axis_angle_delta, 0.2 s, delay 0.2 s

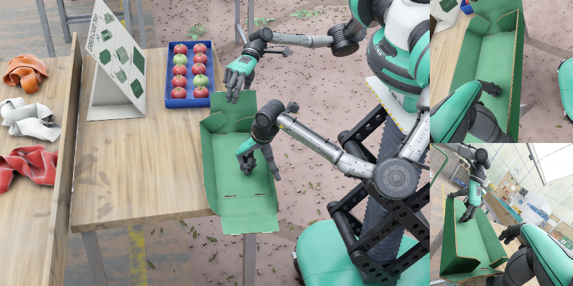R 456 -167 110, 30 37 -88, 55 69 47, 72, tips 15 4 125, 24 91 126, 6 91 125, -10 40 66, -21 39 60. L 442 105 38, -19 30 -94, -52 78 35, 96, tips 15 12 123, 24 -106 124, 6 -104 126, -10 -40 66, -21 -39 59. Base. Camera 729 1179 1003, -11 -78 -61, -99 16 -2

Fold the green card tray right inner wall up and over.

right position: 6.1 3.6 0.8; rotation: -0.58 0.59 -0.56 20.0; gripper: 9.6; thumb: 0.1 -2.2 -0.4; index: -0.1 1.5 -0.1; middle: 0.0 1.6 0.0; ring: -0.1 0.0 0.0; little: 0.0 0.0 0.0
left position: -0.1 0.3 -1.1; rotation: 0.57 0.81 -0.15 2.7; gripper: 9.6; thumb: -0.3 -0.2 0.0; index: 0.0 -0.1 0.0; middle: 0.1 -1.3 -0.2; ring: 0.0 0.1 0.0; little: 0.0 0.0 0.0
base: 0.0 0.0 0.0
